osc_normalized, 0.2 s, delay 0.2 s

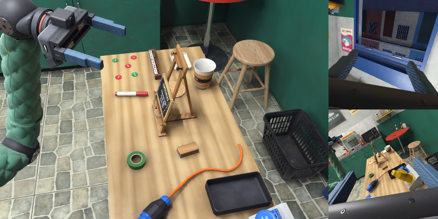R 841 -67 384, 12 99 -7, 96 -13 -25, 110. L 557 561 498, 86 -50 -10, 51 86 11, 94. Camera 569 72 825, 14 67 -73, 98 -19 2

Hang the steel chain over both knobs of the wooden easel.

[0.001, 0.002, 0.000, 0.000, 0.000, 0.000, -1.00, -0.007, 0.150, -0.250, 0.212, 0.027, -0.025, -0.32]
